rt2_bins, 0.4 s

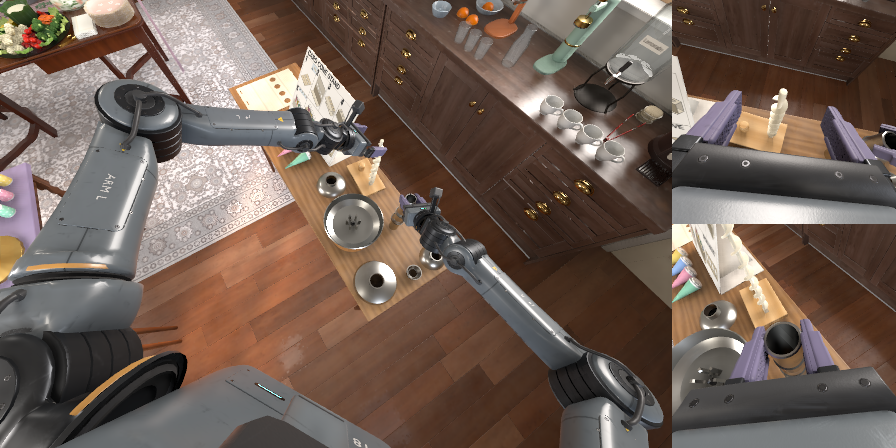R 633 -49 1016, 71 41 -57, 51 -86 0, 39. L 726 136 1108, 70 -43 -58, -52 -85 0, 94. Head 25 69. Camera 211 24 1697, 33 15 -93, 42 -91 0

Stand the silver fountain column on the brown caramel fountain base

0 128 128 144 128 128 128 177 128 128 128 128 128 128 0 128 128
